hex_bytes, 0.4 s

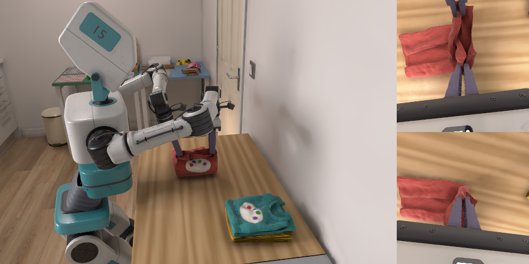R 47 663 1210, 0 100 0, 17 0 -98, 7. L -96 663 1195, 27 96 4, 17 0 -99, 8. Base. Camera 795, -1 43 90, 100 2 0

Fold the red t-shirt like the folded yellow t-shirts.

8035FE7E2805810801F597FC6047EF8167F37ECEF7800800800
